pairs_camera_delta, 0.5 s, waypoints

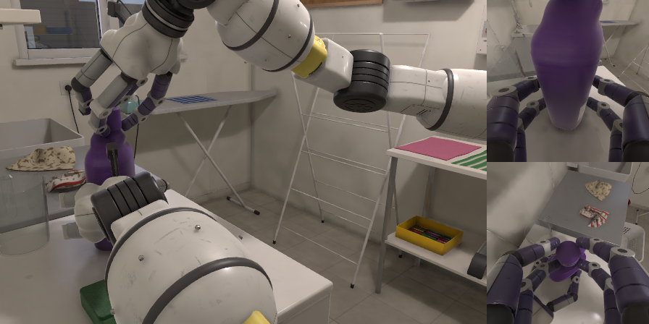R -279 -98 817, -59 61 53, 48 -27 83, 35, tips 30 -30 233, 29 31 234, -29 33 234, -29 -29 233. L -281 98 856, -38 10 92, 91 -12 39, 87, tips 29 63 234, 29 -49 234, -29 -54 234, -29 57 234. Camera 1284, 0 -95 -31

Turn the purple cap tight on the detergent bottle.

R: position x=+0 y=+0 z=+0 rotation rx=+0.5 ry=+6.4 rz=+3.0 grip=-14 thumb thumb_x=-1 thumb_y=+16 thumb_z=-6 index index_x=+0 index_y=-27 index_z=-10 middle middle_x=+1 middle_y=-29 middle_z=-11 ring ring_x=+1 ring_y=+25 ring_z=-8 | L: position x=-1 y=+0 z=-1 rotation rx=+0.0 ry=-1.3 rz=-0.5 grip=-15 thumb thumb_x=+0 thumb_y=-17 thumb_z=-2 index index_x=+0 index_y=+26 index_z=-6 middle middle_x=+0 middle_y=+29 middle_z=-6 ring ring_x=+0 ring_y=-31 ring_z=-6
